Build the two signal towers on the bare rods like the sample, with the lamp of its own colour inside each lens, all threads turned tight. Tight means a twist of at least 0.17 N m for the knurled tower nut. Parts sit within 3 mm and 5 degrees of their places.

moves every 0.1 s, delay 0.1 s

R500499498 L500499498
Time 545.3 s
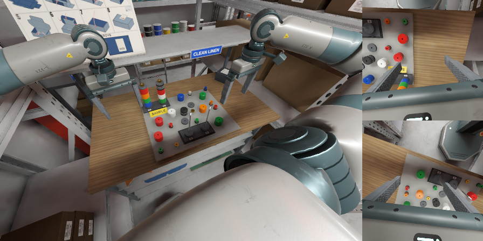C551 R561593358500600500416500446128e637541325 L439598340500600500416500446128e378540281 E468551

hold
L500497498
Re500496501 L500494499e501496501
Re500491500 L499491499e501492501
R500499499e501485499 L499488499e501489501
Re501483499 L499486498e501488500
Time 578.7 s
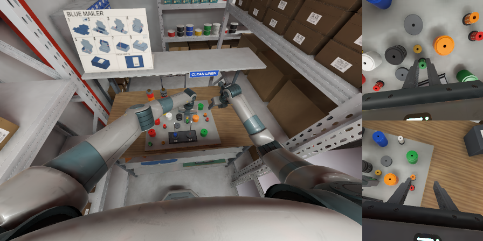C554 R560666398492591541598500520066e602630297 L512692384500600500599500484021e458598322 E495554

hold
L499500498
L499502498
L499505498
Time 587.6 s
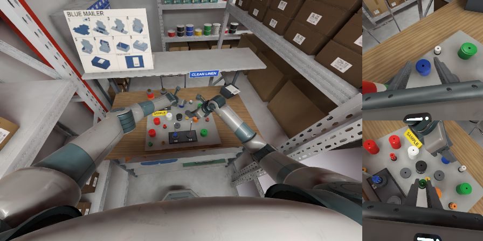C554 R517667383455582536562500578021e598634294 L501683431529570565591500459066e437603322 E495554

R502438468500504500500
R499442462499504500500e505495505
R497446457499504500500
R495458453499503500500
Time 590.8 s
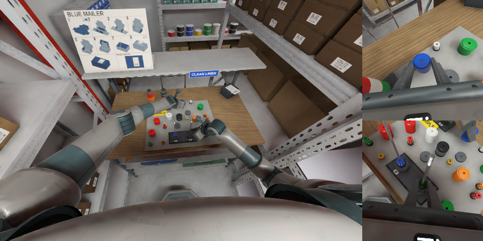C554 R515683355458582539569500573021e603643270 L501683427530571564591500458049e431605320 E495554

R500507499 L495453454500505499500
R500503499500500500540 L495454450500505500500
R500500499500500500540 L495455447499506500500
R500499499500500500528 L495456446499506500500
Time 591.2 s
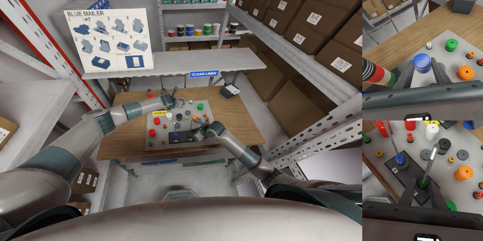C554 R516685355458582539569500573061e604643270 L499667412533570563588500453049e411602318 E495554

L495456446499507500500e457484492
L495457445499507500500e460483492
R504495497 L494458445499507500500e463482492
R511491495 L494460444499507500500e466483492
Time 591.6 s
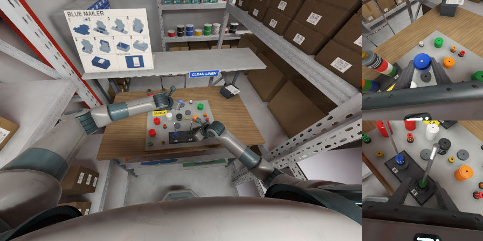C554 R516685355458582539569500573066e604643270 L498655397537570561585500448049e400598316 E495554

R526488497499500498500 L494462443500506500500e468484491
R541487501497500496500 L494463441500506500500
R551490508494499493500 L493466440499506500500
R554495515491499491500 L491470439499506500500
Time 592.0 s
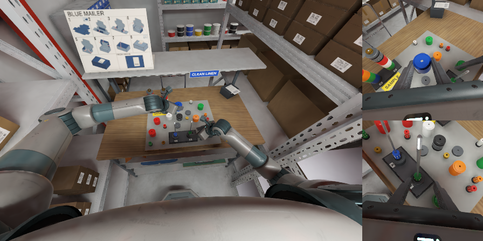C554 R525682355460584538569500573066e609641270 L496642378541570559582500443049e389593312 E495554

R546501517491499491500 L490478441499505500500e475493486
R534506514493499493500 L489486444499505500500e477496485
R520506508 L489494453e481499486
R510504503 L491499464e487501489
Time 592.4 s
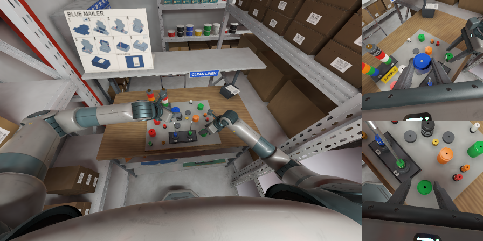C554 R540683361468590529567500574066e617633277 L492635358544570556578500438049e379591306 E495554

L494501477
R501500500500500499500 L497500489500501501500
R500499500
hold
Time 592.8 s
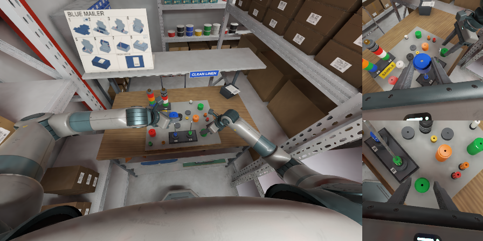C554 R541683361469591528567500574066e617632278 L491635353545571555578500437049e377591305 E495554

hold
hold
L500499498
hold
hold
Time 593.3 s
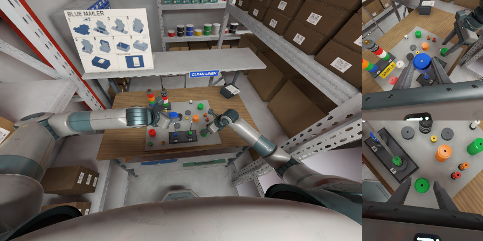C554 R541683361469591528567500574066e617632278 L491635353545571555578500437049e377591305 E495554

L501500499
hold
hold
hold
R500503498 L499506499
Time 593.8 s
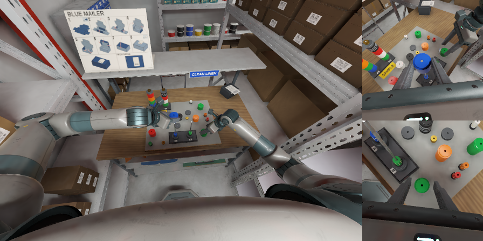C554 R541683361469591528567500574066e617632278 L491635353545571555578500437049e377591305 E495554

R500507498 L499513500
R500514498 L499517500
R500518499 L500516499
R500520499 L500512499
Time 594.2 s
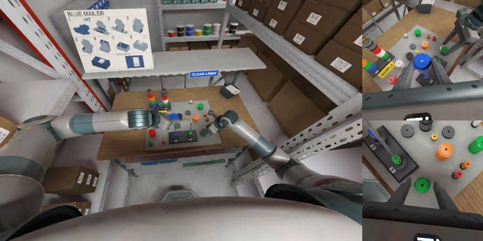C554 R541686361469591528567500574066e617633277 L491639353545571555578500437049e377594303 E495554

R500519499 L500509499
R499515498 L500509499
R499510499 L500511498
R499505499 L500518498
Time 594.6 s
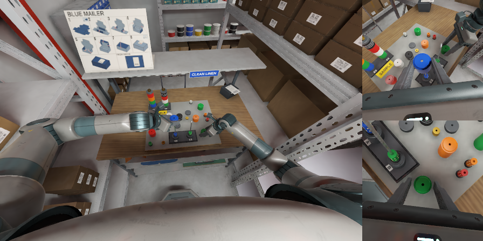C554 R541693361469591528567500574066e615635276 L491644353545571555578500437049e377597302 E495554

R500502499500500500478 L500525499e501512493
L500536499e502517490
R500499499 L499543499e503521487
L499549498e504524485
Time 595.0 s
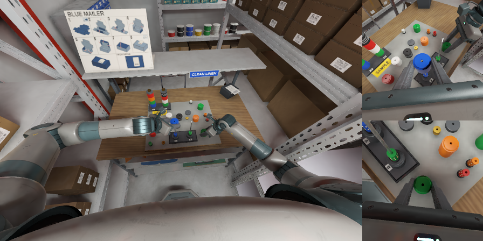C554 R541693361469591528567500574049e615635276 L491652353545571555578500437049e378600300 E495554

R500497499 L500550498e506530481
R500491499501500500495 L500549499e509543469
R499482500 L500547499e513555457
R497467500 L500542498e516557451
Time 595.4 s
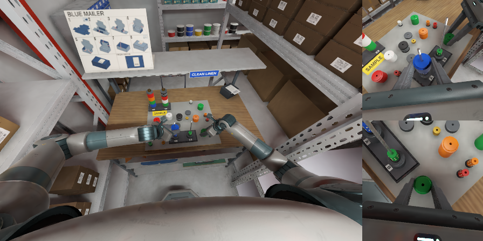C554 R541691361469591529567500574049e616634276 L491671353545571554577500437049e381615290 E495554

R494454500500500500500 L499537498e517551453
R491442500 L499530498e516540461
R488435500 L499525499e514530469
R485431501 L499518499e511520479
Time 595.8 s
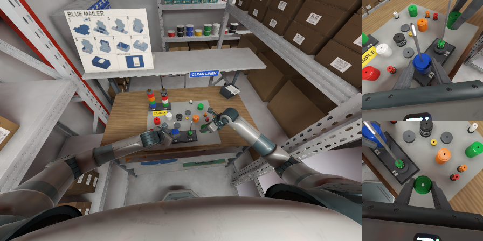C554 R538674361469590529568500574049e616631282 L491682353545571555577500437049e386629276 E495554

R483430501500501500500 L499512499e508512486
R481430500 Le504506493
R480431499 L500501499500500500517
R476436496e482480545 L500500499500500500500
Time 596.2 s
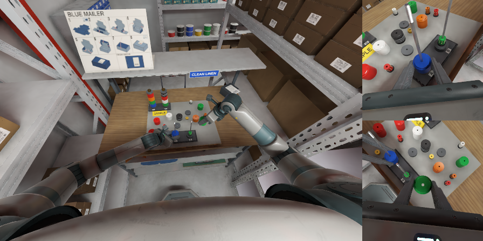C554 R532652362469590530568499573049e613627293 L491685353545571555578500437066e388633272 E495554

R471444493e488471547
R465459489499500500500e488471543
R463474485e487475536 L499498498
R466488485e488483526 L496496494
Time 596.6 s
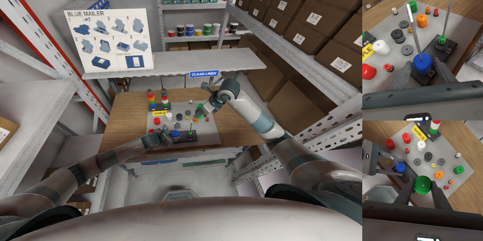C554 R522637359470591529568500573049e608618307 L491685353545571555578500437066e388633272 E495554

R473497486e489491516 L490493489
R483500491500500500500 L478488482500499500500e480496482
L467485478500498500500e474496471
R497500497 L458486478500494500500e481508450
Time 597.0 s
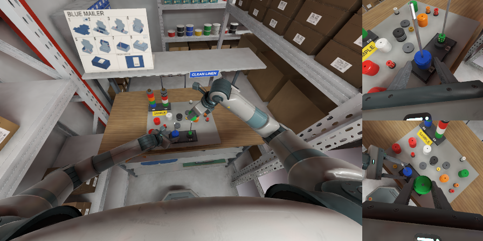C554 R515636356470591529569500573049e605616311 L485682348544571555578500438066e383632267 E495554

L451488481500490500500e494520432
L449493484500487500500e513532418
L447499487501485500500e532538411
L446504489501484500479e548539411
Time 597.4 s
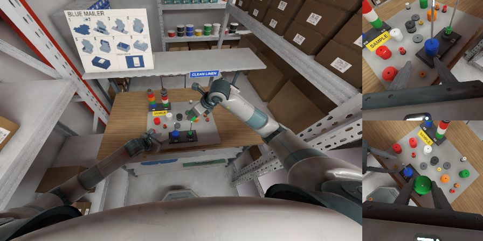C554 R515636356470591529569500573049e605616312 L472679344539571559584499445066e382637251 E495554

L445511489501483501500e556534417
L445516489500483501500e556525429
L453517489500486501500e542515448
L465515492500490501500e525507467
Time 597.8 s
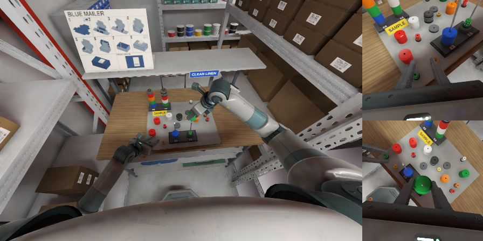C554 R515636356470591529569500573049e605616312 L454682341528570565592499461045e396648224 E495554

L479511495
hold
L496502499
L499500499500499500500
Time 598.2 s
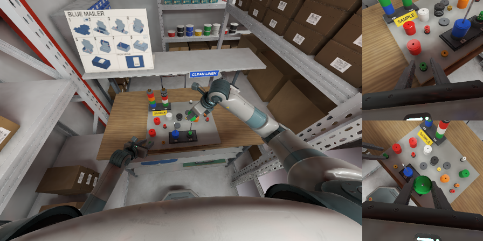C554 R515636356470591529569500573049e605616312 L447686339524571567594500467045e402649215 E495554

hold
hold
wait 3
L501499500
hold
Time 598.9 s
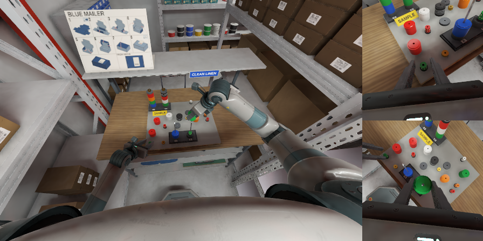C554 R515636356470591529569500573049e605616312 L447686339523571567595500467045e403649215 E495554

hold
hold
R501506499
R501513500
R501517500
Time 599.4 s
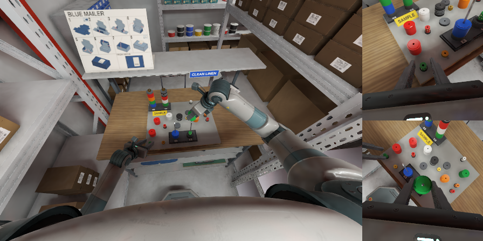C554 R515637356470591529569500573049e606617311 L447686339523571567595500467045e403649215 E495554

R501515500
R500512499
R500509499
R500509499
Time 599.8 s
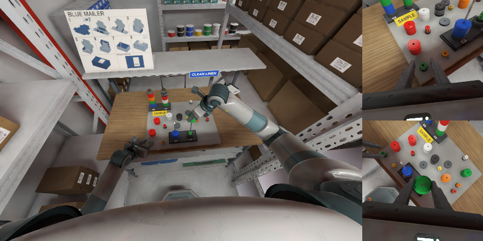C554 R515642356470591529569500573049e606619309 L447686339523571567595500467045e403649215 E495554

R500511499 L500500499
R500517499 L500503499
R500525499 L500508499e505502498
R500536498 L500513499e508502497
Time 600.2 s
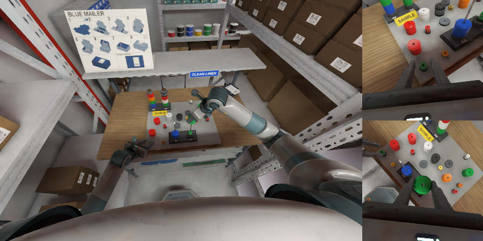C554 R515647357470591529569500573049e607621306 L447687339523571567595500467045e403649215 E495554

R500544498 L500516499e508503497
R501549499 L500515499e506502498
R501550499 L500511499
R501549499 L500506499
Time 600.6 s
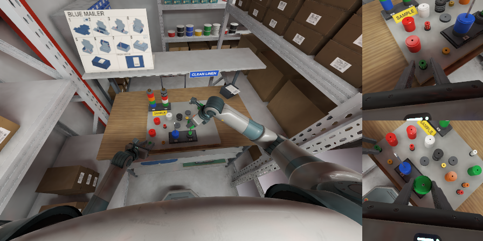C554 R515662357470591529569500573049e608626299 L447692339523571567595500467045e405650214 E495554

R500546499 L500503499500500500471
R500542499
R500537499 L500499499
R500530499
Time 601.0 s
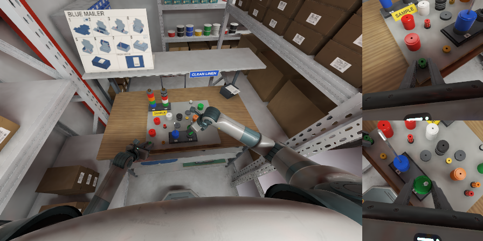C554 R515677357470591529569500573049e608630294 L447693339523571567595500467021e405650213 E495554

R500524499
R500517499 L500494500500500500494
R500511499 L501488500
L504478500500501500500
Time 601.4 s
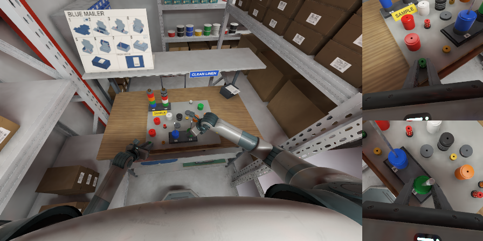C554 R515685357470591529569500573049e607632292 L447692339523571567595499467021e405650214 E495554

R500502499500500500517 L508469501500502500500
L514460503500505500500
L520454505500507500500
L525451506500509500500
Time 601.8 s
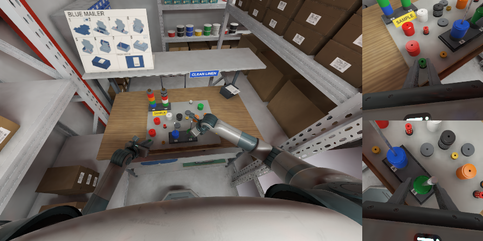C554 R515686357470591529569500573066e607632291 L450682340525571566593500465021e404650219 E495554

R500497499 L528450506500511500500
R499492500 L530450506500512500500
R498484501 L531450507500512500500
R494472506501501501500 L532451507500513500500
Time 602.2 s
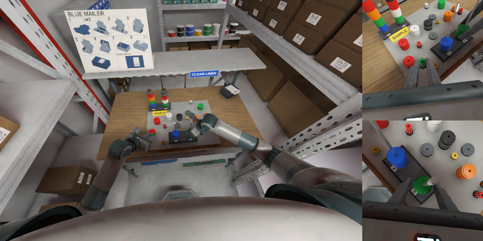C554 R515686357470591529569500573066e607632292 L458668342532571563589500455021e403650228 E495554

R490462511 L533451508500513500500
R485456521502503502500 L535452508500513500500
R482455532503505502500 L536454509500513500500
R484462542503507503500 L539458510500512499500
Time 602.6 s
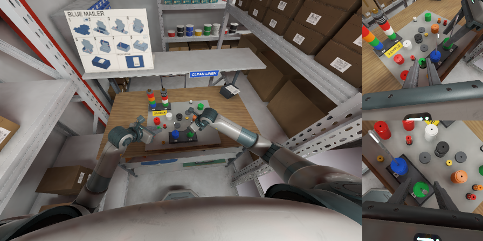C554 R512675360469590530570500572066e605630297 L469652345540571558582500443021e403649245 E495554

R488472549504508504500 L540463512500511499500
R495486556505509505500 L541472512500509499500
R502496562506510505500 L538481512500508500500
R508505565507511505500 L531490510
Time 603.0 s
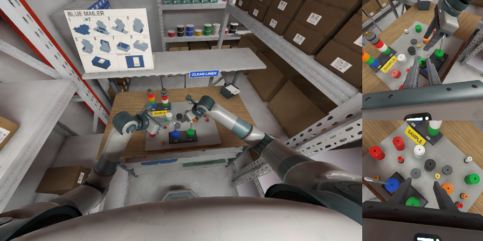C554 R508665378468587537576500565066e597626306 L484639350548571552574499432021e411646266 E495554

R511511565508512505500 L522495508501504500500
R514517564509512505500 L512498504
R515520563509512505500
R516522563509512504500
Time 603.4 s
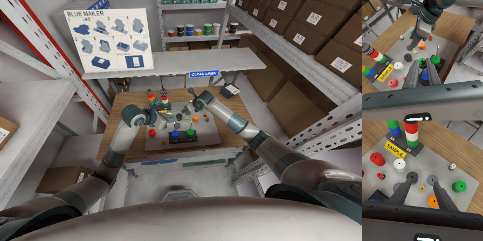C554 R511669400469582548584500554066e591626308 L490637352550571550571500429021e414645270 E495554

R517523563509512504500
R516524562508511504500
R517525560508510503479
R516524556507509502500
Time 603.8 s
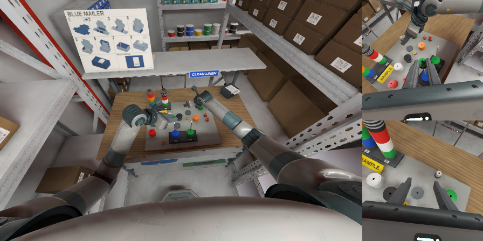C554 R515676418471577557590500544066e586626311 L491637352550571550570500429021e414645271 E495554

R514522549506508501500
R511517538505506501500
R509511527504504501500
R506506515 L500499499
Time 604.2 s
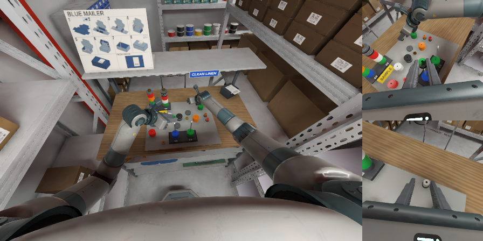C554 R520684437475572565593500535045e574622317 L491637352550571550570500429021e415645270 E495554

hold
hold
hold
hold
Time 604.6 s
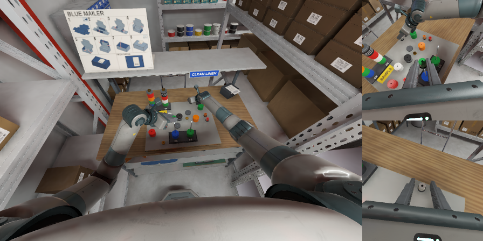C554 R521685440476571567594500534045e573622318 L491637352550570550570500429021e414645270 E495554

R500503499 L500505499
R500508499 L500511499
R500514499 L500514498
R500516499 L500513498
R500515498 L500510498
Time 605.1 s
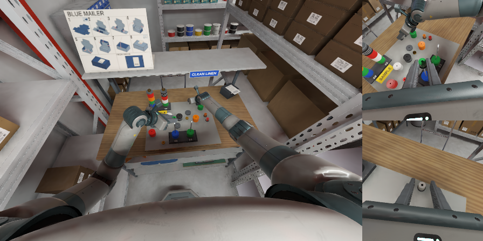C554 R522689440476571566594500534045e571622319 L491641352550571550570500429021e414646268 E495554

R499511498 L500510499
L500513499
R500502498500500500471 L500520499
L499530499e501507481
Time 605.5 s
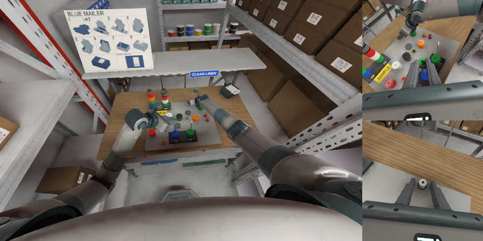C554 R521693440476571567594500534045e569622319 L491645352550570550570500429021e413647265 E495554

L500540499
L500546499
R500497499 L500548499
R500492498 L499545498
